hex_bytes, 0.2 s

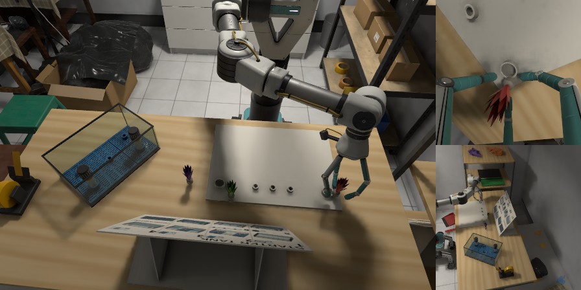R 350 757 407, -4 95 -32, 93 16 34, 48, tips 0 -30 199, 26 15 200, -26 15 199. Base. Camera 795, -1 79 62, 100 2 0

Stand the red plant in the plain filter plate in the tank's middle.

800800800800800800C748008358007D17D97FF8297E87FE800800800
